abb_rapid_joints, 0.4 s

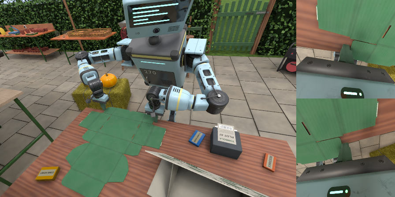R joints 121 64 -106 122 -98 77 -124, 420 -299 12, 0 0 -100, 5 -100 0, 0. L joints 100 32 -83 119 74 -95 89, 402 100 12, -1 0 -100, 5 -100 0, 0. Torso joints 369. Base. Camera 941 346 657, -70 -37 -62, -41 91 -9
T_ROB_R: MoveAbsJ [120.5,64.3,-106.0,122.1,-97.7,76.9,-124.5], vmax, fine, tool0;
T_ROB_R: g_MoveTo 0.0;
T_ROB_L: MoveAbsJ [100.0,31.9,-83.0,119.5,74.0,-95.0,88.8], vmax, fine, tool0;
T_ROB_L: g_MoveTo 0.0;
Set_torso [368.9];
Set_base [0.0,0.0,0.0];

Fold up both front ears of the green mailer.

T_ROB_R: MoveAbsJ [120.6,63.7,-105.7,122.3,-97.5,77.2,-123.8], vmax, fine, tool0;
T_ROB_L: MoveAbsJ [99.9,31.1,-82.8,118.9,74.3,-94.6,88.8], vmax, fine, tool0;
T_ROB_L: g_MoveTo 0.1;
Set_base [0.0,-0.1,0.0];
